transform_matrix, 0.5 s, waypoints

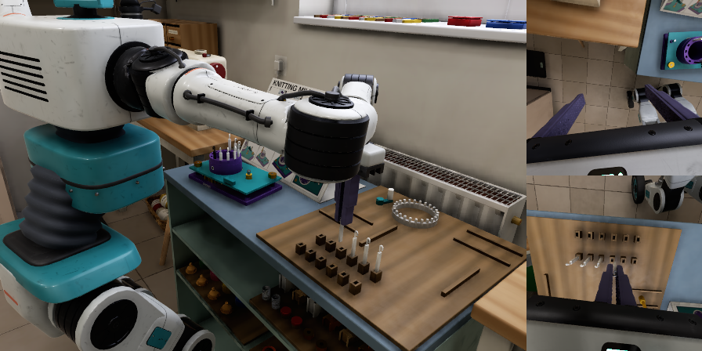R 306 -455 827, 1 0 -100, 34 94 0, 7. L 398 324 1008, 0 0 -100, 0 -100 0, 128. Base. Camera -358 -750 1236, 73 55 -41, 61 -79 1
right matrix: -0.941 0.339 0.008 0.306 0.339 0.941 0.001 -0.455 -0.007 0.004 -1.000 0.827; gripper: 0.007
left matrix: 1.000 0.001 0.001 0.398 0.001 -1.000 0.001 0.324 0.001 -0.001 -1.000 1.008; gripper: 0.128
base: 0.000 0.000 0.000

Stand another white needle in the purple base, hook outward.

right matrix: -0.364 0.931 -0.001 0.348 0.931 0.364 0.002 -0.330 0.002 -0.001 -1.000 0.859; gripper: 0.000
left matrix: 1.000 0.001 0.001 0.399 0.001 -1.000 0.000 0.324 0.001 0.000 -1.000 1.007
